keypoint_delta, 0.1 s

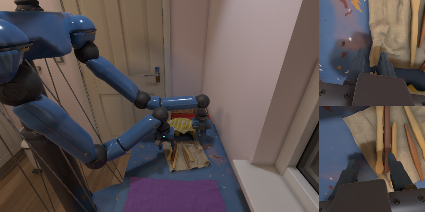R 10 625 676, 10 98 14, 99 -9 -13, 57. L 202 629 738, 0 99 -12, -100 0 6, 27. Base. Camera 1504, -2 48 87, 100 5 0

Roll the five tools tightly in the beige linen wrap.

R516498491486500477495504469 L496490501498501506498502509
